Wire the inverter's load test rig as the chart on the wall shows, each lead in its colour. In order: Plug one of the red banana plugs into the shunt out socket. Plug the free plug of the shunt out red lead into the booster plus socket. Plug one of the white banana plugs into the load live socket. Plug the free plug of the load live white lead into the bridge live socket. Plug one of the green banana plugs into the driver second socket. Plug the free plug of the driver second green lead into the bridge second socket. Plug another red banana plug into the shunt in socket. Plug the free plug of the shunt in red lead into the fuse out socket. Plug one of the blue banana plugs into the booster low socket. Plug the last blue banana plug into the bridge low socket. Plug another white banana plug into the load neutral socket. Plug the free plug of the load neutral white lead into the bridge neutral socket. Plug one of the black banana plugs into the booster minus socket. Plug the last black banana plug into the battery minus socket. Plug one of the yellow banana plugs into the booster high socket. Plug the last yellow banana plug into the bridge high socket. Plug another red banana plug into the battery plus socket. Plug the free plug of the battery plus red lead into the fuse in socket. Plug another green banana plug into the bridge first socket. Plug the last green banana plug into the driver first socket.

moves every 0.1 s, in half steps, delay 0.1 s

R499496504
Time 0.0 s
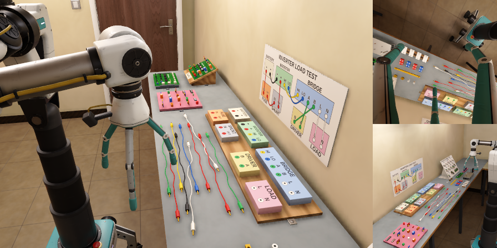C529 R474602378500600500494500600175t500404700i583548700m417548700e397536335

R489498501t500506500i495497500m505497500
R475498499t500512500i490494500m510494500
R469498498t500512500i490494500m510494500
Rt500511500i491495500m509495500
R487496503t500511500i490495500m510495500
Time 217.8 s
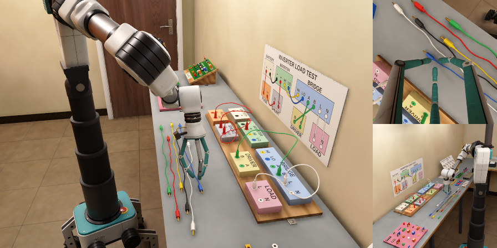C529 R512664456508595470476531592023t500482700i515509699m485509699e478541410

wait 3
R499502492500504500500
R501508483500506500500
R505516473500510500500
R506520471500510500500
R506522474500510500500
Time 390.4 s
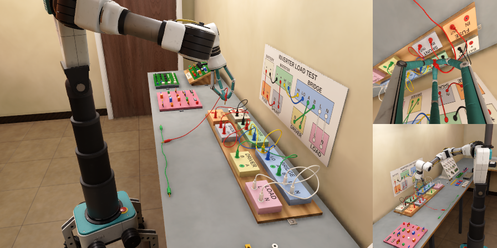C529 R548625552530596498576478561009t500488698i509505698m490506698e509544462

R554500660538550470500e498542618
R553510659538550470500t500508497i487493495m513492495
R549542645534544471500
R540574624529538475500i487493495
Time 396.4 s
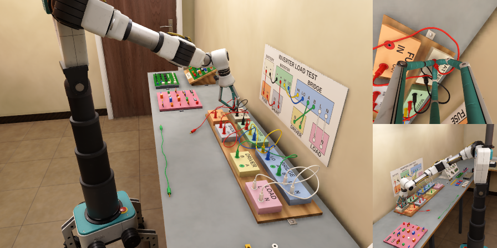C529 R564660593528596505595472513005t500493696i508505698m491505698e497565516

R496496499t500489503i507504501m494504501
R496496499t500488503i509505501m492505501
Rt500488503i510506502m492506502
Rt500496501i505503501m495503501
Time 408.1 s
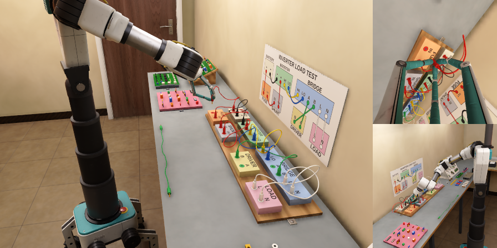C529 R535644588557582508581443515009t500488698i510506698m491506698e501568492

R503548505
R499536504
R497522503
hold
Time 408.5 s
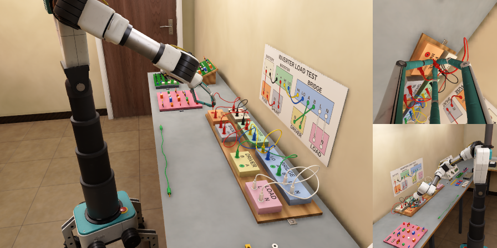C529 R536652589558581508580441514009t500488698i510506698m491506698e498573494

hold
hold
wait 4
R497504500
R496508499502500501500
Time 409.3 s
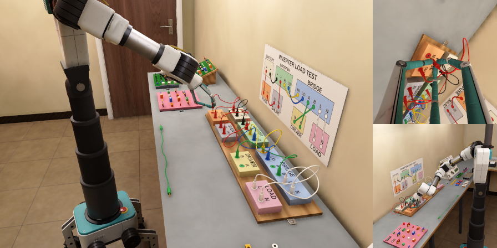C529 R536653589558581509580441514009t500488698i510506698m491506698e498573494

R496512499
R496510499
R498510499502502501500
R501508498
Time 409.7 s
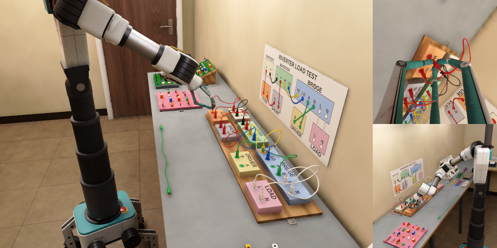C529 R535654589558581509580442514009t500488698i510506698m491506698e497574494

R500508500
R500506500
R502504501498500512500
R503500503496500523500
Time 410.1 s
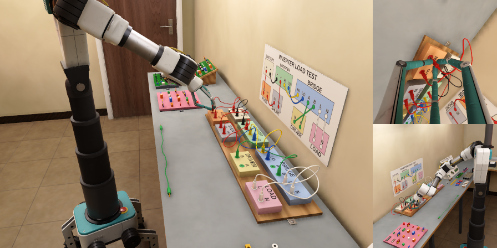C529 R536656588557582509581442512009t500488698i510506698m491506698e497575494

R507496504495500535500e519470505
R509494502492500540500m515496494e519466508
R507494501493500543500e520464514
R506494502494500542500m516496494
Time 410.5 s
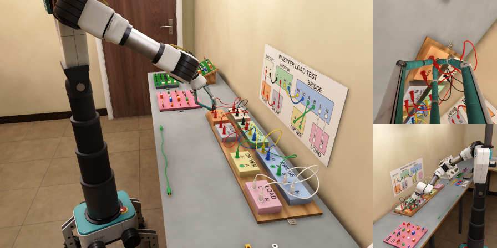C529 R536657588545589507588455514009t500488698i509506698m491506698e499572495

R502496504496500530500
R500496503
Ri485496494
hold
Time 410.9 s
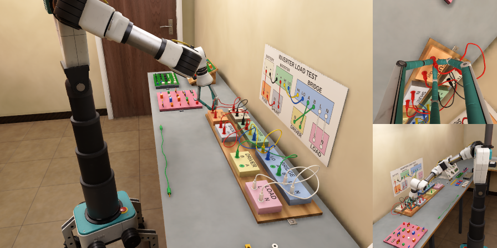C529 R536657589528596505595472515008t500488698i509506698m492505698e501568497

hold
hold
R497500500
R496502502t500510496i476491489m524492489
R496508502t500521491i464484481m536485480
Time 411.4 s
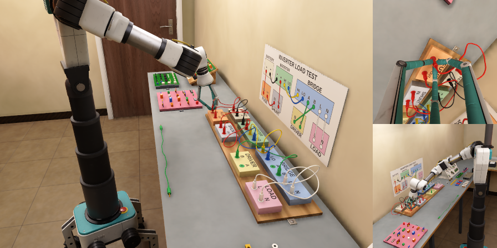C529 R536657588527596504595473515008t500488698i508506697m492505698e501568497

R496514502t500523490i461482478m539483477
R497520500m539483478
R497526500t500520492
R497528500m539483478
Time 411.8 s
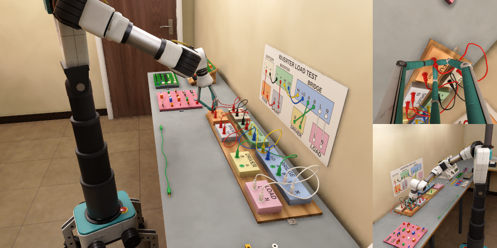C529 R536658589527596504595472515006t500491696i508506697m493505697e500569497

R496530499
R497526500
R497520500t500519493m538483479
Rt500523490i466478481m534478481
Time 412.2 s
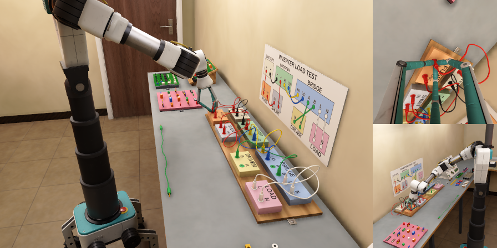C529 R536661589528596505595472515006t500492696i507507697m493506697e499570498

hold
hold
R498510499t500512496i482489492m518489492
R498502499t500500501i499500500m501500500
R498496499t500499500i500501500m500501500
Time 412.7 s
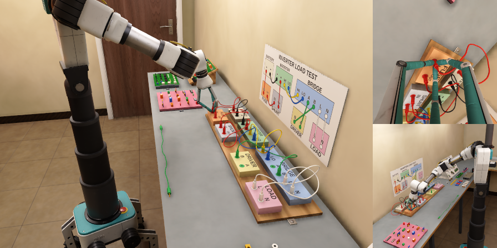C529 R536661589528596505595472515006t500492696i508507697m492506697e499570498

R498492499t500498500i501501500m499501500
Rt500498500i501500500m499500500
Rt500498500i501500500m499500500
hold
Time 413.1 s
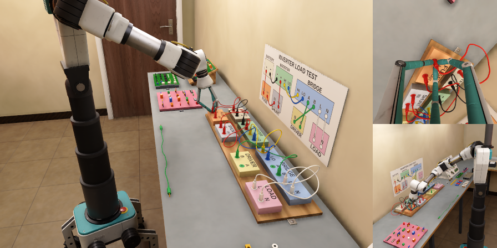C529 R536660589527596504595473515011t500489696i510508698m490507698e499570498

hold
Rt500501500
hold
R496494502
R494474501e509484495
R493446499500498500500
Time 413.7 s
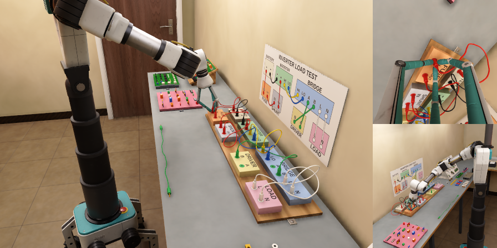C529 R536660588527596504595473515012t500489696i511508698m490508698e500570497

R491408495502496501500
R485380493502492504500t500499500i501501500m498501500
R470358483506482508500t500495502i504501501m496502501e534444440
R448358472511470512500t500494502i505501501m495502501e535440417
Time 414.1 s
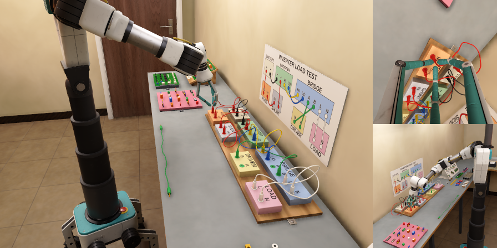C529 R535652588527596505595473516012t500489696i510508698m490508698e503565494

R413398451513462516500t500494502m496501501
R382452435514460517500i503500501
R361504426514462517500t500498501
R354538425513464516500m499500501e477524384
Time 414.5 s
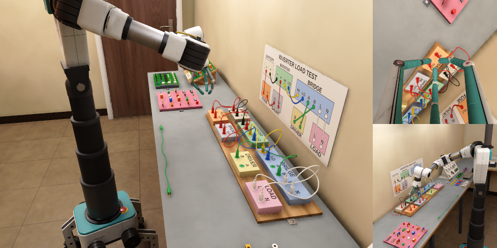C529 R524632583518597516592478531023t500482698i515509699m484509699e507558480

R351556425511466515500t500499501
R353566427510468513500
R356574429510472513500
R360580433509476511500
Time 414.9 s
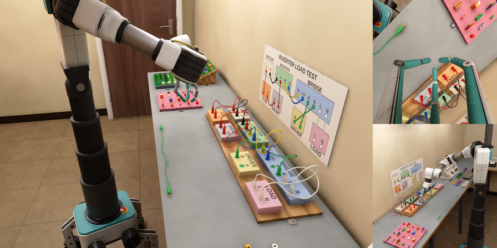C529 R501639572507597525587482546025t500481700i516509699m483510700e503563463

R375582440508478509500e455536429
R393580450506482508500e459532443
R416572461505486507500e466526456
R433564471e470526467
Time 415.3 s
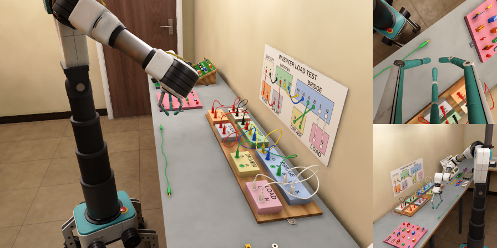C529 R481651562499596529581484556025t500481700i517509699m483510700e495569452

R451552477
R464542483
R473532488
R481522492
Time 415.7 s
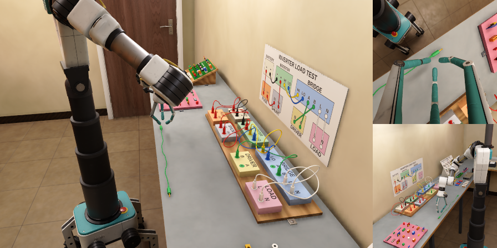C529 R472661558496595531580484559025t500481700i517509699m483510700e491574448

R487514497
R493506499
hold
hold
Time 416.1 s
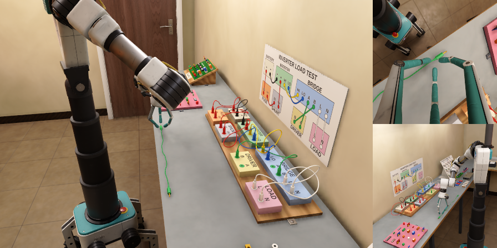C529 R470664557496595531579484559025t500481700i517509699m483510700e490575448

hold
Rt500503499i497499499m504498499
Rt500508497i490495497m511494496
Rt500503499i496498499m504498499
Rt500498501i502501501m497502501
hold
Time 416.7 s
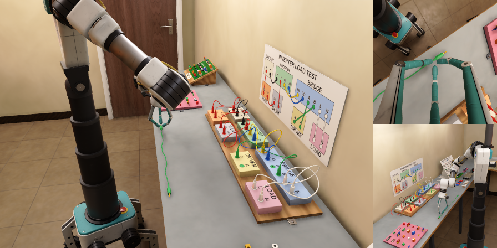C529 R470664557496595531580484559011t500487698i510506697m491505697e490575448

Rm496502501
hold
R497498500
hold
R496500505500498500500
R496506515
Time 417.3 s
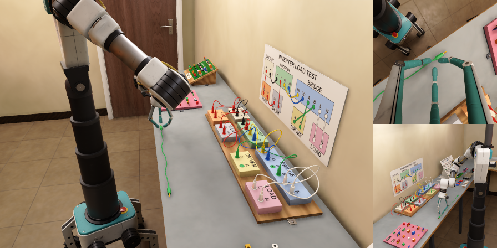C529 R470664557496595531580484559022t500482699i515509699m485509699e490575448

R494512523
R493518530
R493522530
R494524526
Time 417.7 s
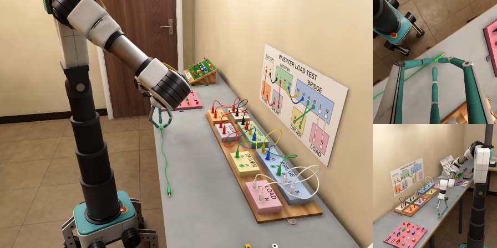C529 R469666560496595531579485559022t500482699i515509699m485509699e490577451

R496522517
R495518509
R497516503
R497514500
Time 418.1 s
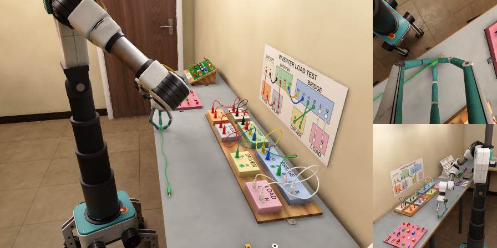C529 R469670563496595531579485559022t500482699i515509699m485509699e489579454

R498510506
R497508510
R497508513
Ri501501502
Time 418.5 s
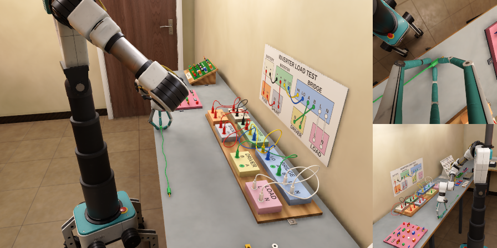C529 R469671564496595531579484559022t500482699i515508698m485509699e489580454

hold
hold
hold
R497506500513500503500t500502500m502499500
R497510500526500503500t500504501m504498501
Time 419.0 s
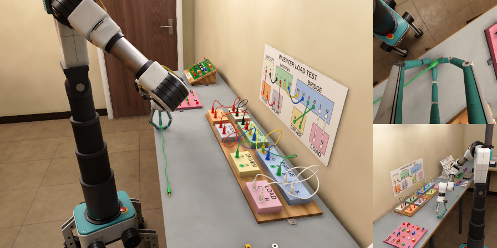C529 R469671564496595531579484559021t500483699i514508699m485508699e489581456

R498512499536500507500
R496512499537500505500t500504500i501501500m503498500e471494429
R497512500529500503500t500502499i494497498m504496498
Rt500509496i484491494m513490494
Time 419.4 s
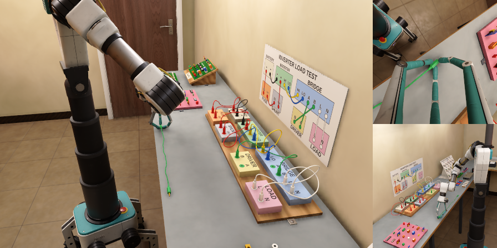C529 R468671565493590542579479557016t500488699i516509700m489508700e485580447

Rt500515494i476486490m521485490
Rt500517493i478487490m523483488
R499500502
R499494502t500516494i479488491m522483489
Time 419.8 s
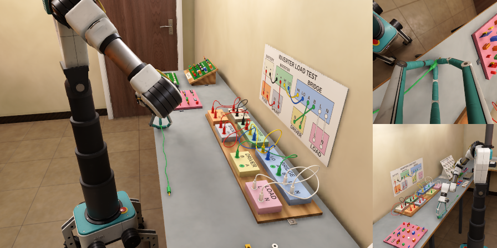C529 R468671566492586551580474555010t500490697i511506698m491507698e484580444

R499484502
R499472502
R499460502t500510497i487493495m514487493
R497454500
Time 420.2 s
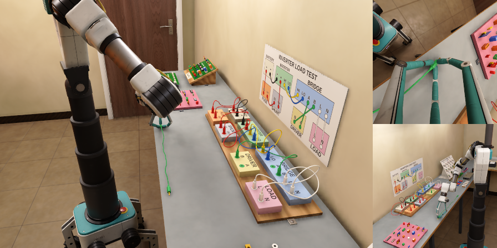C529 R468670566493586551580474555009t500490697i511506698m491506698e484580443

R497462500
hold
hold
hold
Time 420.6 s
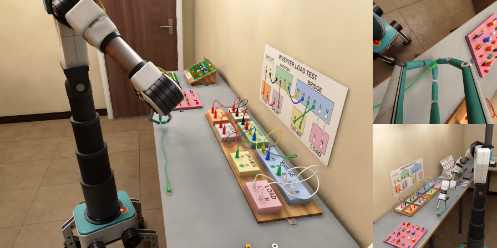C529 R468664566493586551580474555010t500489698i511506698m491506698e485577442

hold
Rm514487493
R498490499t500509497i490495496m511488494
R504468495t500508498i492496497m509489495
R512438489498498499500t499507498i494496498m508490496
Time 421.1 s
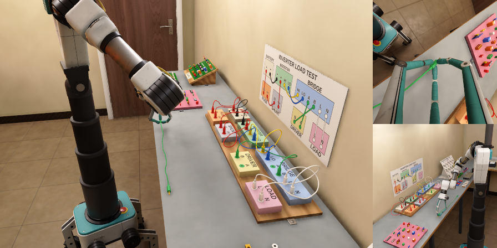C529 R468664566493586551580474555010t500489698i510506698m490505698e485577442

R524402481497496497500i495497498
R538376470494494495500i496497499m508492497e538412464
R557366454491492492500t499507498i497498499m508492496e540392455
R577372436486488488500t499507498
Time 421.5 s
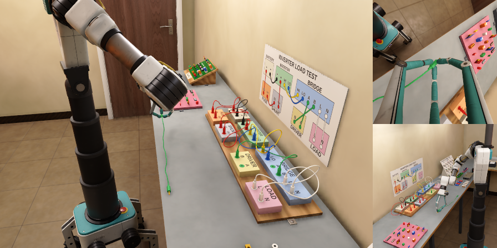C529 R472652563493586550579474556011t500488698i511506698m490505698e488570439

R596398419483484486500t499507498i498498499
R609422406480480483500t499507498
R619444398478480482500
R624456395477478481500t499507498m507492497
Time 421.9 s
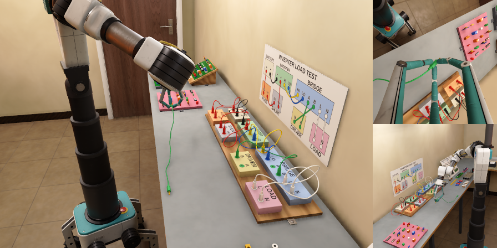C529 R486635551496590543572473564011t500488699i511506698m490505698e493553431

R628462393475478480500t499507498
R630464395474476478500t499507498
R628468393472474477500t499507498
R628472393471472476500e489452473
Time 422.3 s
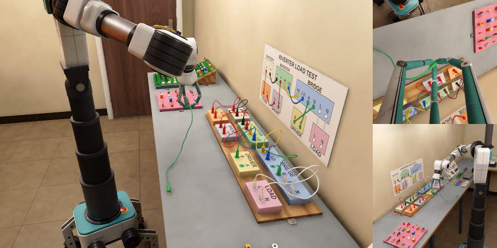C529 R506629534501595532561474575011t500488699i511506698m490505699e491541423

R628476393469472472500
R628480393467470470500
R625486394466468469500
R625490394464466468500
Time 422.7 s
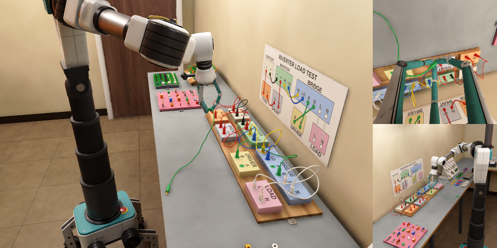C529 R524626519509598520548478585011t500488699i511506698m490505699e490535419

R625492394463464466500i499498500
R627494392460464464500
R627494392457462461500
R624496392455460460500e492498491
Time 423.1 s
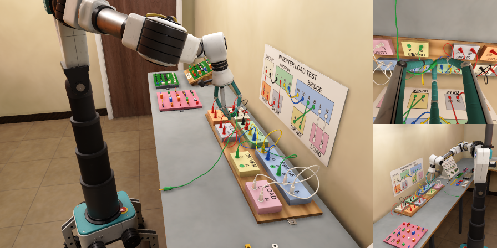C529 R545625501523597505528489595011t500488699i511506698m490505699e488534418

R620502394454456459500t499509497i497497499m509491496e489500488
R613518399454456459500t499510496i495496498m510490495
R602550408457458461500t499509497i497498499m509491496
R584584421461462465500t499510497i496497499m510490495
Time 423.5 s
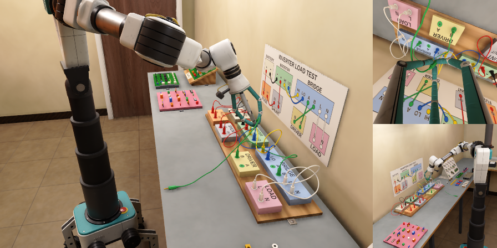C529 R569625481546588488504511599010t500488698i511505699m490505699e487534417

R558606446469470472500t499510496i496497498m511489494
R533612467478478479500t499510496
R514600486t499510496
R504584493495494493500t499506498i499499500m508491496
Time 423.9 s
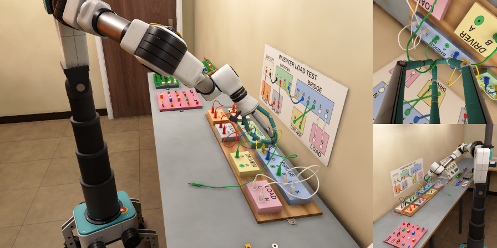C529 R581636471561578483491528595010t500489698i510505698m490505698e488540419

R501564496498498496500t499505499i500499500m507492497
R500548497t499506498e509520518
R500534497t499507498m507493497
R499522502t499507498
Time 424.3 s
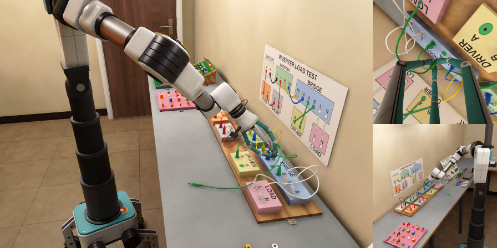C529 R583651469565574482488533594011t500488698i511505699m490505698e489546422

hold
hold
hold
hold
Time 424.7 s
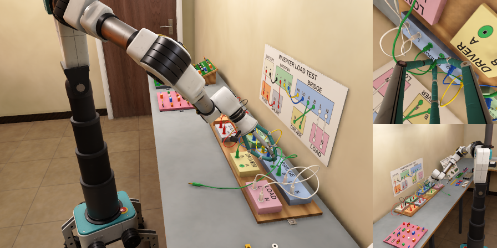C529 R583654469565574482488532594011t500488698i511505699m490505699e490547423

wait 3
R498500499501500506500
R498504499504500511500
R500506500504498514500
R499506502503498513500
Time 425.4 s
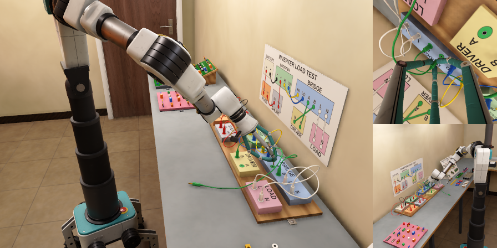C529 R583654469563576483488532594011t500488698i511505699m490505699e490547424

R502506501
R503506503
R502508504
R499506502500500503500t499507498i499500500m507492496
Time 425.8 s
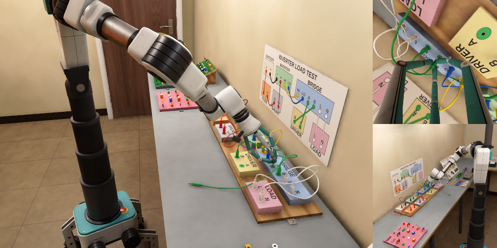C529 R584656469559579484485530594011t500488698i511505699m490505699e491546424

R500502500504500514500
R503498497507500526500
R507494498510500537500
R507494498511500543500
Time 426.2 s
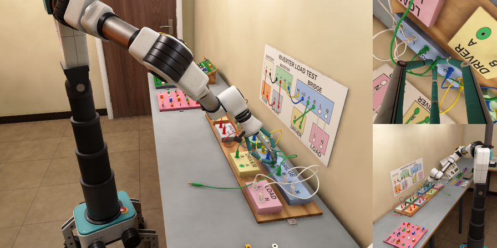C529 R584657469555582485484528595011t500488698i511506699m490505698e491546425

R508494499513500544500
R507494501511500543500
R503494503510500532500
hold
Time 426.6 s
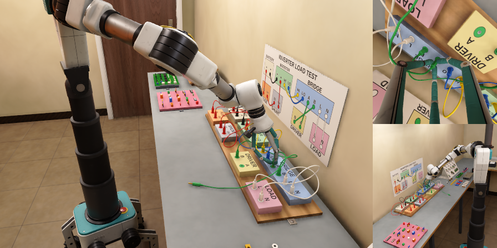C529 R584658468535593491479518596010t500489698i511506699m490504698e495542428

hold
hold
hold
hold
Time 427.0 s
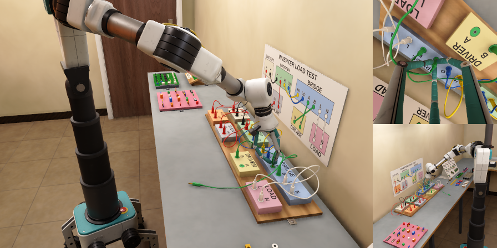C529 R584658469527596493477513596009t500490698i511506699m491504698e497541430

R497498500t499508497i495497498m509493496
R497500500t499514495i485491494m516488493
R497506500t499519492i478487490m523484489
R497512500t499519492m523483488
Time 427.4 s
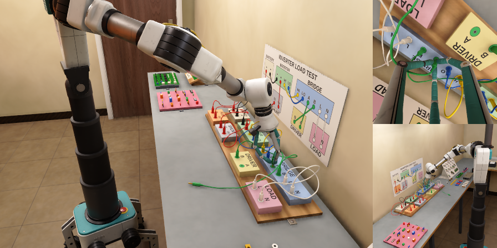C529 R584658469527596493477513596008t500490698i511506699m491504698e497541431

R497520500t499521491i478487489m525483487
R497528500t499523490i475485487m529481484
R497530500t499526488i471482485m533479481
R496530502t499528487i471482484m535478479
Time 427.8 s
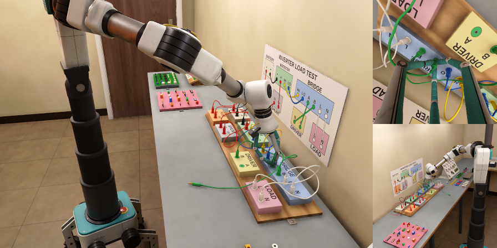C529 R584660469527596493477513596006t500491697i508505697m491503697e497542432

R497526500499500502500t499528487m535479480
Rt499527488i472482485
R497520500i467481482m536483481
hold
